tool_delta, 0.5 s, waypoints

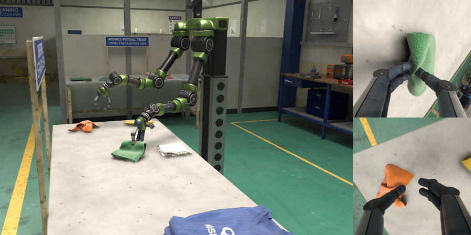R -525 505 2352, -14 99 -5, 98 14 15, 26, tips 0 -22 145, 12 21 147, -12 21 147. L -222 580 1776, -24 84 -49, -37 -54 -75, 2, tips 0 12 144, 12 -7 145, -12 -6 145. Base. Camera 1441, 0 23 97, 100 -1 0

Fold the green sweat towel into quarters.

R500500500500500500499t500499500i500500500m500500500 L500472502497500500498t500477488i500517492m500517491 B500500500
